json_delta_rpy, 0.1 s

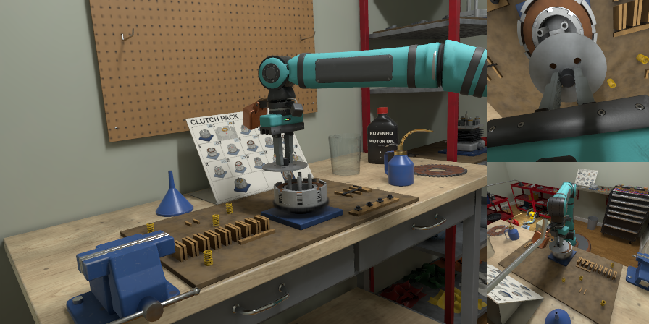R 730 206 159, 0 0 -100, 11 99 0, 21. Camera 3 968 361, 75 -64 -19, -66 -75 -8

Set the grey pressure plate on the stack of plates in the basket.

{"arm": {"position": {"x": -8.4, "y": -0.1, "z": -2.4}, "rotation": {"roll": 0.0, "pitch": -0.2, "yaw": 0.3}, "grip": 0.00}}
